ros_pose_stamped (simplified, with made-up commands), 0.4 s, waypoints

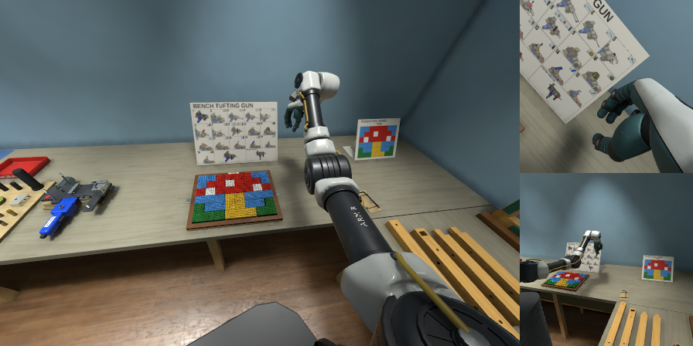R 673 -476 234, 0 0 -100, 100 2 0, 22, tips 15 29 124, 24 65 125, 6 66 125, -10 40 66, -22 39 59. Base. Head -26 38. Camera 124 -40 600, 64 -34 -69, -43 -90 5
pose: {position: {x: 0.6731, y: -0.4761, z: 0.2339}, orientation: {x: 0.702, y: 0.713, z: 0.002, w: 0.001}}
gripper: {position: 0.0218}
thumb: {thumb_x: 0.0153, thumb_y: 0.0286, thumb_z: 0.1242}
index: {index_x: 0.0236, index_y: 0.0651, index_z: 0.1253}
middle: {middle_x: 0.0059, middle_y: 0.0656, middle_z: 0.1254}
ring: {ring_x: -0.0100, ring_y: 0.0400, ring_z: 0.0659}
little: {little_x: -0.0217, little_y: 0.0392, little_z: 0.0592}
base: {forward: 0.0000, left: 0.0000, turn_left: 0.000}
head: {pan: -0.449, tilt: 0.659}

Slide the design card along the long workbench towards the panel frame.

pose: {position: {x: 0.6731, y: -0.4761, z: 0.2338}, orientation: {x: 0.706, y: 0.708, z: 0.003, w: 0.003}}
gripper: {position: 0.0227}
thumb: {thumb_x: 0.0151, thumb_y: 0.0281, thumb_z: 0.1242}
index: {index_x: 0.0236, index_y: 0.0650, index_z: 0.1253}
middle: {middle_x: 0.0059, middle_y: 0.0658, middle_z: 0.1254}
ring: {ring_x: -0.0101, ring_y: 0.0401, ring_z: 0.0661}
little: {little_x: -0.0214, little_y: 0.0393, little_z: 0.0597}
base: {forward: 0.0434, left: -0.0956, turn_left: -0.082}
head: {pan: -0.446, tilt: 0.654}
